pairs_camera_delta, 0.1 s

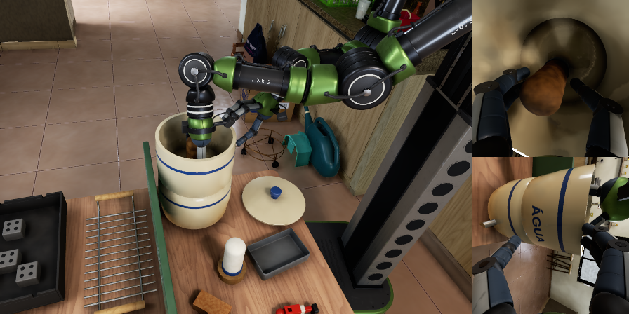R -1 -74 921, -74 65 -15, -27 -50 -82, 96, tips 0 -57 146, 12 56 147, -12 56 147. L -103 -12 863, -17 52 84, 23 85 -48, 63, tips 0 41 146, 12 -40 147, -12 -40 147. Base. Camera 806, 10 -74 -67

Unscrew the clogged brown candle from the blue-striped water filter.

R: position x=+1 y=+11 z=+12 rotation rx=+1.8 ry=+1.8 rz=-1.7 grip=-15 thumb thumb_x=+0 thumb_y=+0 thumb_z=+0 index index_x=+0 index_y=-28 index_z=+1 middle middle_x=+0 middle_y=-28 middle_z=+0 | L: position x=-2 y=+1 z=+0 rotation rx=-3.8 ry=+26.8 rz=+24.4 grip=+1 thumb thumb_x=+0 thumb_y=+0 thumb_z=+0 index index_x=+0 index_y=+0 index_z=+0 middle middle_x=+0 middle_y=-1 middle_z=+0 | base forward=+0 left=+0 turn_left=+0.0
